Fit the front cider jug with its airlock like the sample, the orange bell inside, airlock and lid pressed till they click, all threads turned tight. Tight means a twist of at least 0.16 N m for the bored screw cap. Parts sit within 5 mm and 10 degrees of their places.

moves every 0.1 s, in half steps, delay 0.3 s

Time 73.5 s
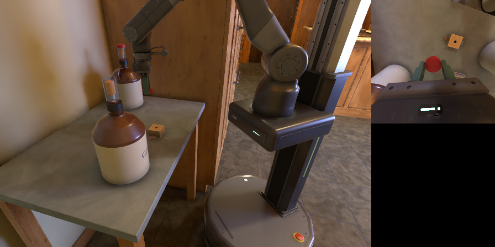C530 R461576449503600500506500400041e521451427

R484428411
R484434409499500496500
R484436407
R483440403500500498500
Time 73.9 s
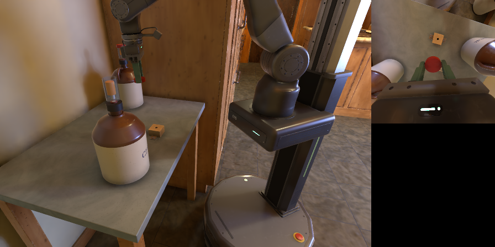C530 R458559432506600500506500400041e529446419

R485444401500500498500
R484450399499500496500
R482454400499500496500
R483460403
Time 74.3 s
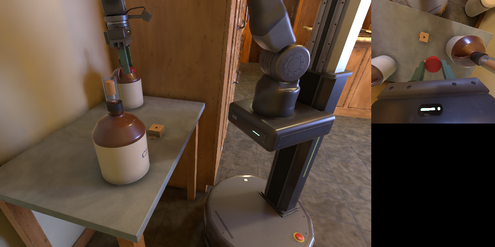C530 R454545412508600500506500400041e532444412

R486468411500500498500
R489480425499500496500
R490490441499500496500
R494498458
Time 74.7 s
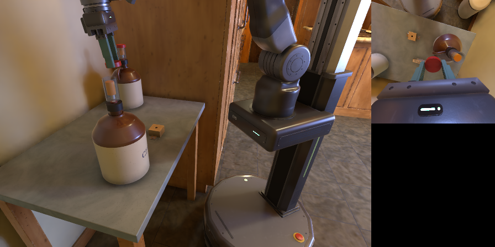C530 R450535391510599501506500400041e531446403

R497502474500500498500
R499504486
R500506492500500498500
R501506496
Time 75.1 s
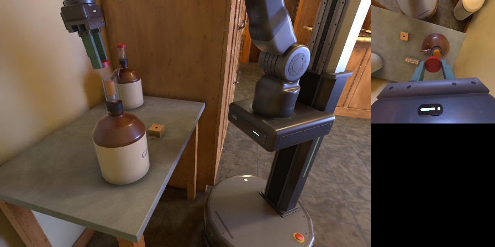C530 R448533377513599501506500400041e528450397

hold
R502502502
R502500502
hold
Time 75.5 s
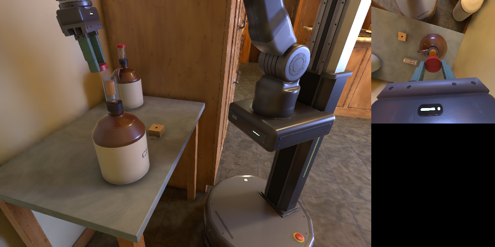C530 R448534375514599501506500400041e526451396

hold
R510504500
R518510500
R523516502
R519516502
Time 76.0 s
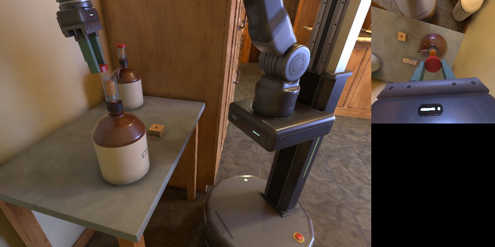C530 R448534375514599501506500400041e526451396

R513514502
R508510500
R506506501
R507502503
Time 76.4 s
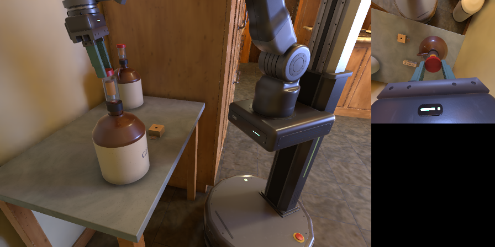C530 R451538375514599501506500400041e529450396

R507502503
R506502501501500504500
R504500499500500510500
R502498502499500516500
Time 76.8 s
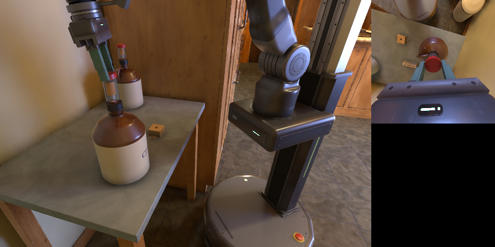C530 R453539375514599501506500400041e529449396

R502498502498500519500
R502500500499500516500
R500502500500500510500
R500504500
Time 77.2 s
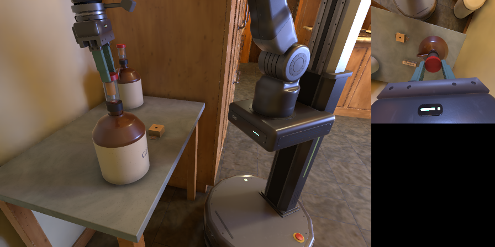C530 R453540375507600501506500400041e532447397

R500504500
hold
hold
hold
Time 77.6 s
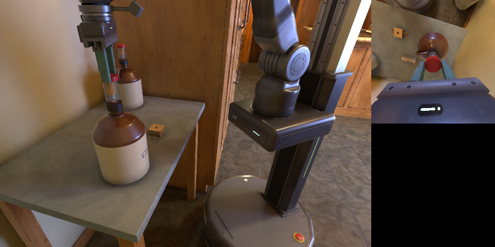C530 R453540375499600500506500400041e535445398

R500504502
R500512502
R500516500
R500522500
R500528500
R502532500
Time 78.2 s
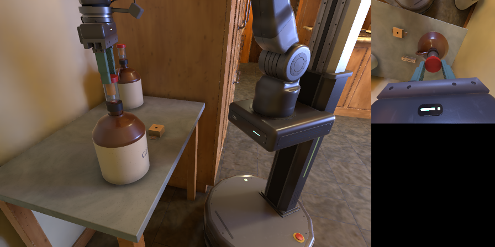C530 R453541375499600500506500400041e535446398

R500530500
hold
hold
R500518500
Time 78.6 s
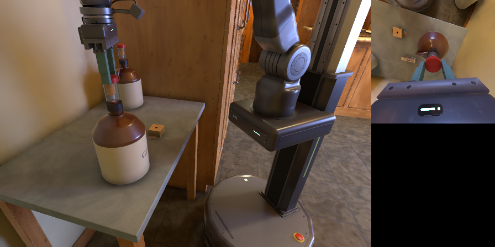C530 R453541375499600500506500400042e535446398

R500508500
R500500500
R500494500
R500492500
hold
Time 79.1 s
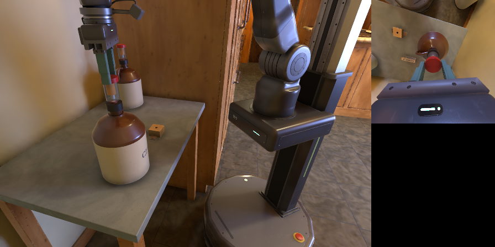C530 R453542375499600500506500400041e535446398

hold
R502498502
hold
hold
hold
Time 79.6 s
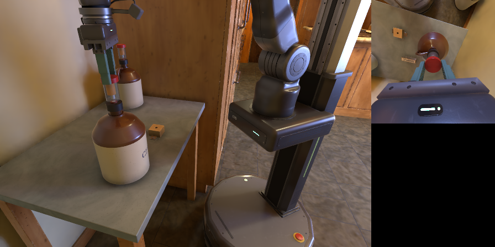C530 R453542375500600500506500400041e535446398

R502498502500500500526
hold
hold
hold
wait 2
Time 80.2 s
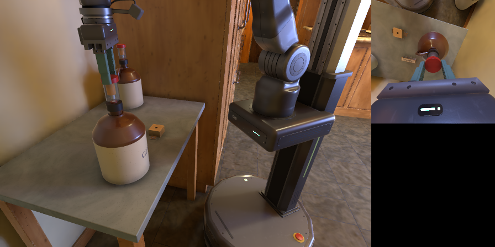C530 R453542375499600500506500400045e535446398

R502490500
R502470500
R506446501
R518430507
R533426512
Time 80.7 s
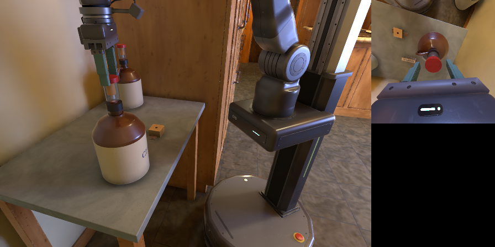C530 R453541375500600500506500400067e535445398

R548432517
R555446520
R553462518
R544478516
